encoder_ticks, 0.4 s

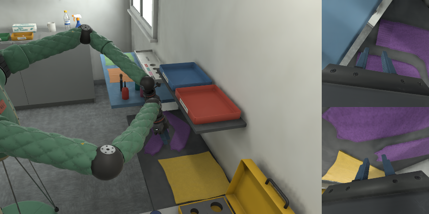R joints 83 30 -94 91 60 -85 96, 899 -108 860, 33 -21 -92, 52 85 -1, 34. L joints 101 34 -120 90 79 -63 85, 918 210 859, 29 14 -95, 41 -91 -1, 34. Torso joints 641. Base. Camera 542 -1168 1767, 24 81 -53, 96 -27 4
2990,2392,983,3087,2731,1083,3136,34,3196,2434,681,3073,2942,1328,3015,34,641,0,0,2048

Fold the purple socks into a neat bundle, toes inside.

2979,2352,971,2991,2698,1128,3099,34,3165,2390,678,2971,2933,1367,2982,34,640,0,0,2048
